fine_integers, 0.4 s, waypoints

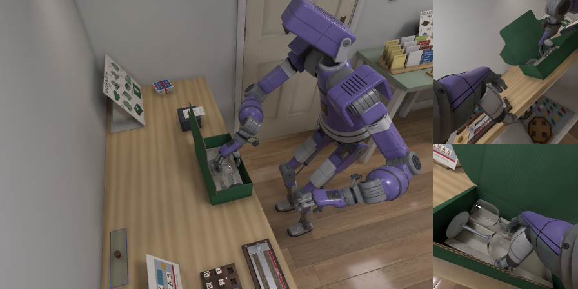R 526 69 855, 1 14 -99, 100 -8 0, 65, tips 14 7 124, 24 86 126, 6 88 125, -11 43 55. L 336 411 944, 39 -13 -91, -86 28 -42, 65, tips 15 -7 124, 21 -87 125, 4 -87 126, -13 -88 122. Base. Camera 778 842 1820, -17 -68 -71, -96 27 -2
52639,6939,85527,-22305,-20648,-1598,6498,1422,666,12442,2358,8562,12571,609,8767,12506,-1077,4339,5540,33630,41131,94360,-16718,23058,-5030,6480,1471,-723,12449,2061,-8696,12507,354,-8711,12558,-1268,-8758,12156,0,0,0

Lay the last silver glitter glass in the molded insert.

52683,6891,85551,-22311,-20646,-1592,6969,1422,384,12429,2382,8854,12573,614,8929,12507,-1079,4344,5539,33620,41086,94401,-16689,23082,-4995,6410,1491,-750,12486,2058,-8698,12504,356,-8725,12560,-1219,-8772,12167,-14,-15,2
